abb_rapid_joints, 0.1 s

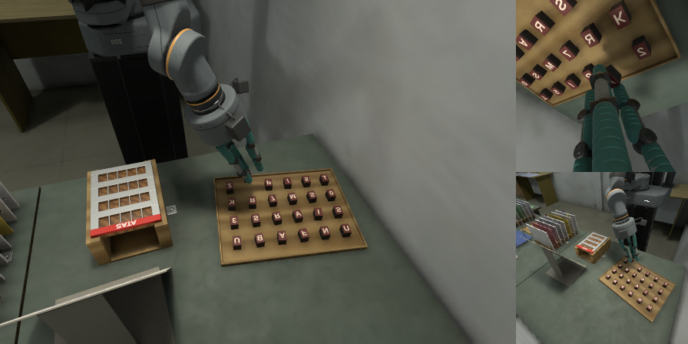R joints 12 -32 43 116 59 27 -43, 542 201 73, 4 40 -91, -9 -91 -41, 26. Torso joints 764. Camera 1000 28 562, -65 27 -71, 34 94 5
MoveAbsJ [12.3,-32.2,42.9,116.3,59.2,27.3,-43.3], vmax, fine, tool0;
g_MoveTo 26.5;
Set_torso [763.9];

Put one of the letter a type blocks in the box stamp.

MoveAbsJ [12.3,-26.3,37.0,116.6,43.5,33.2,-36.4], vmax, fine, tool0;
g_MoveTo 21.9;
